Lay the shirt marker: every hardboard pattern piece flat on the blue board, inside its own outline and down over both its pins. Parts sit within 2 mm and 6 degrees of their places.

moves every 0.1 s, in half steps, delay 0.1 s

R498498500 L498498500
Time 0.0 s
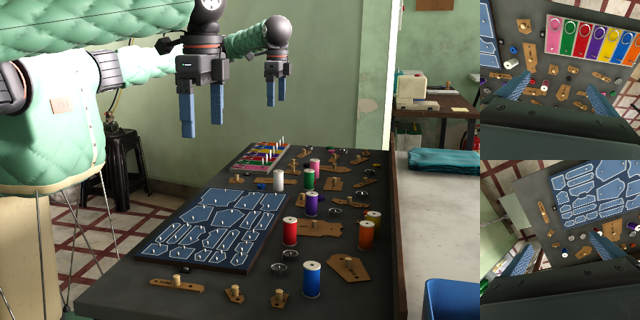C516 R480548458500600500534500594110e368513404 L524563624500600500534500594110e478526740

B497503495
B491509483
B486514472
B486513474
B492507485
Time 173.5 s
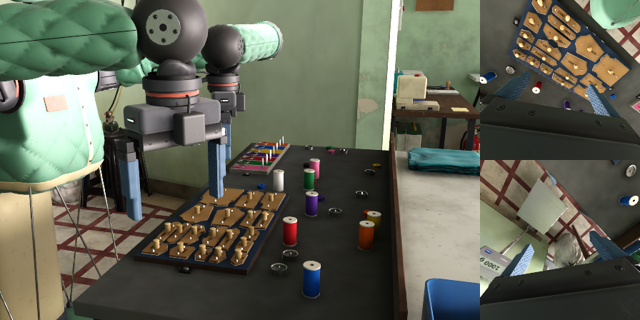C516 R477559393500600500578500563109e350515408 L488569501500600500491500600110e512514625

hold
hold
hold
hold
hold
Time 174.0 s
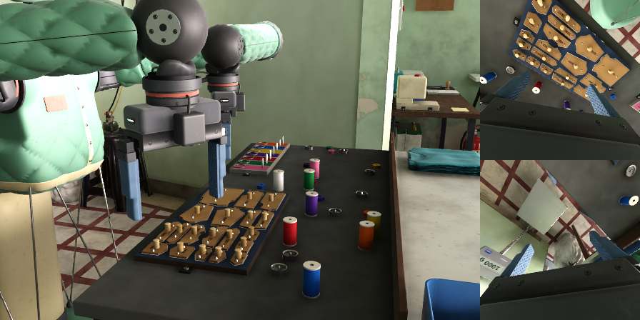C516 R477559393500600500578500563109e350515408 L488569501500600500491500600110e512514625

done
